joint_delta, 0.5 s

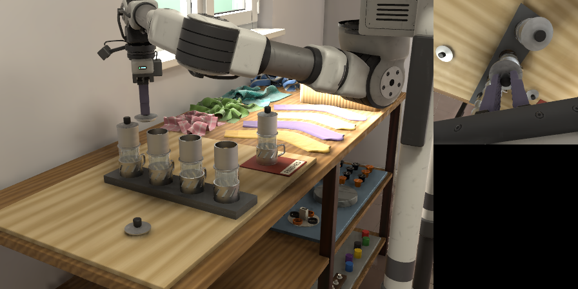R joints -63 105 84 100 75 93 101, 734 102 225, 0 0 -100, 66 -75 0, 16. Torso joints 644. Base. Camera -31 996 540, 50 -80 -33, -85 -53 -2

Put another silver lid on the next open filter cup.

R492489510550511480463493
